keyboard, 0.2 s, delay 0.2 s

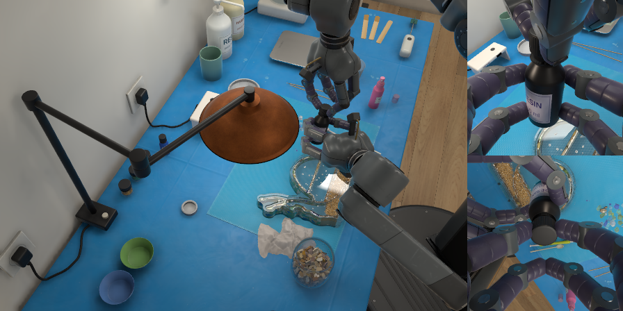R 216 761 720, 11 99 -3, -64 10 76, 18, tips 21 -19 175, 22 18 174, -22 6 175, -22 -6 175. L 197 825 690, -28 45 85, 96 17 22, 28, tips 22 23 175, 22 -24 175, -22 -24 175, -22 23 175. Camera 1054, -1 80 60, 100 2 0

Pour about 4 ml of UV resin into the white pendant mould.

R> a6 r1 w2 i3 q20 j5 x15 L> x15
